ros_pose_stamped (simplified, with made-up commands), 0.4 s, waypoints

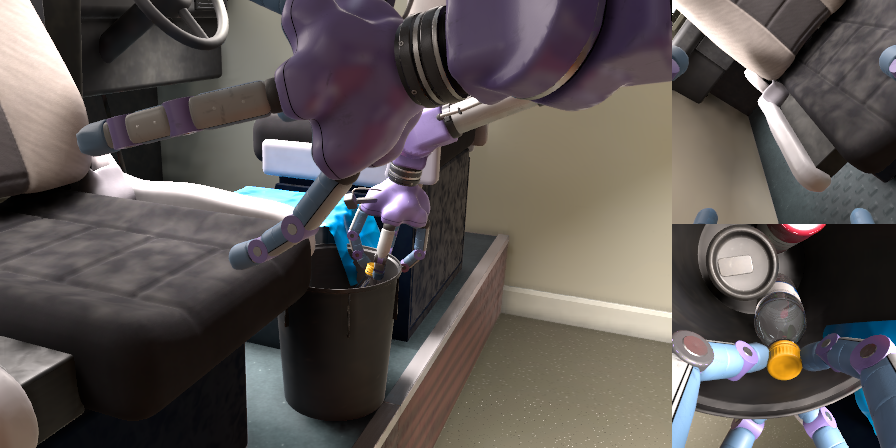R 607 -335 246, 21 -7 -98, 7 -99 8, 29, tips 0 -30 178, 29 1 178, -1 19 174, -21 1 174. L 587 387 630, 93 -23 -29, -25 -97 -2, 195, tips 0 110 179, 110 0 179, 0 -110 179, -110 0 179. Camera 340 872 713, 27 -91 -30, -96 -29 1
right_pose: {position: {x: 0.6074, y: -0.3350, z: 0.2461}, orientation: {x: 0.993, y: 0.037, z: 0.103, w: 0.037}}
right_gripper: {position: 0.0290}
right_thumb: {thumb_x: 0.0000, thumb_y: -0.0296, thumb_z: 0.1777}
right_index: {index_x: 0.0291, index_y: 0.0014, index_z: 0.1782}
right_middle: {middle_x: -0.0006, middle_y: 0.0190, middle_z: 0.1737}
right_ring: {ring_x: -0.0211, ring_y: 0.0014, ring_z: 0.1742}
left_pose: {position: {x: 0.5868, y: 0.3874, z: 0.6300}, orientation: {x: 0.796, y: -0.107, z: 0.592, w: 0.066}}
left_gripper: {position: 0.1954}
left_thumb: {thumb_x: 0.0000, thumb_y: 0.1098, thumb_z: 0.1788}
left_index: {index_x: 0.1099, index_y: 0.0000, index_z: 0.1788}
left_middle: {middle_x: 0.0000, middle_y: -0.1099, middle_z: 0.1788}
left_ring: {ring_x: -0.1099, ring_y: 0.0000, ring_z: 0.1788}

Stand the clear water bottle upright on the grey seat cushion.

right_pose: {position: {x: 0.6076, y: -0.3354, z: 0.2579}, orientation: {x: 0.994, y: 0.037, z: 0.097, w: 0.031}}
right_gripper: {position: 0.0140}
right_thumb: {thumb_x: 0.0010, thumb_y: -0.0218, thumb_z: 0.1745}
right_index: {index_x: 0.0166, index_y: -0.0060, index_z: 0.1717}
right_middle: {middle_x: -0.0007, middle_y: 0.0190, middle_z: 0.1738}
right_ring: {ring_x: -0.0183, ring_y: 0.0005, ring_z: 0.1733}
left_pose: {position: {x: 0.5866, y: 0.3875, z: 0.6301}, orientation: {x: 0.796, y: -0.107, z: 0.592, w: 0.066}}
